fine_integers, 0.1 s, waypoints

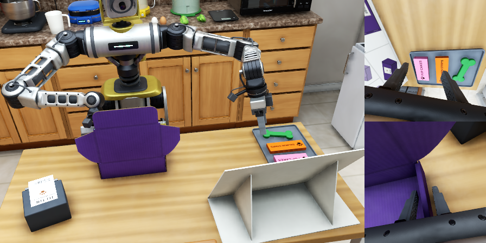R 465 -111 49, 53 0 -85, 0 -100 0, 30. L 502 465 149, 19 21 -96, -93 35 -11, 69. Base. Camera 1408 75 840, -81 10 -57, 13 99 -3
46463,-11144,4908,-30168,-46,-8644,3008,50217,46464,14879,-16463,23380,949,6865,0,0,0

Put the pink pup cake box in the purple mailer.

42908,-11522,10793,-30157,-33,-8659,3008,54550,54162,13561,-19271,21131,1582,7165,25,-1,0
